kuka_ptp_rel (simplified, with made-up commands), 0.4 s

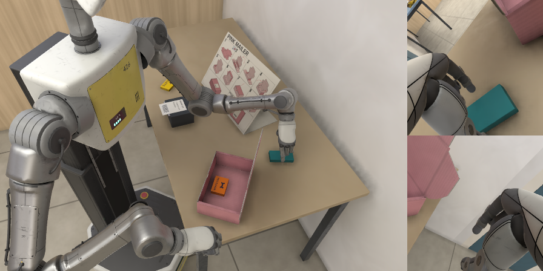R joints 3 45 -26 139 31 -64 18, 489 -203 985, 17 12 -98, 79 57 21, 25, tips 14 22 134, 16 80 135, 6 46 80, -11 44 71. L joints 17 17 11 92 46 -94 -67, 590 353 843, 7 7 -99, -39 92 4, 49, tips 11 -6 134, 16 -94 135, 7 -47 80, -11 -43 71. Torso joints 839. Base. Camera 622 -531 1884, -27 60 -75, 91 41 0

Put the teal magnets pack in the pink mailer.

R: GRIP(24.8)
L: PTP_REL {A1 -0.39, A2 -0.16, A3 -0.77, A4 -3.52, A5 -0.17, A6 3.28, A7 -2.31}
L: GRIP(37.6)
L: SET_thumb({thumb_x 1.0, thumb_y -4.9, thumb_z -0.1})
L: SET_index({index_x 0.0, index_y 6.9, index_z 0.0})
